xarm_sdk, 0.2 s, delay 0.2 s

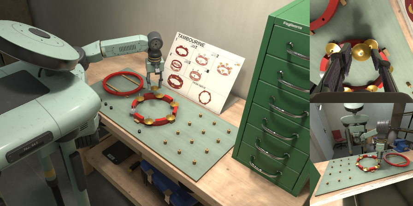R 711 89 98, 1 0 -100, 81 -58 1, 42. Base. Camera -160 -754 929, 57 55 -62, 70 -71 1
arm.set_servo_cartesian([711.1, 89.0, 97.9, 179.4, -0.3, 54.3])
arm.set_gripper_position(298)
base.move(0.0, 0.0, 0.0)

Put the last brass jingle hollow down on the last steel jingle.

arm.set_servo_cartesian([614.5, 78.1, 99.7, 179.7, 0.1, 58.1])
arm.set_gripper_position(279)
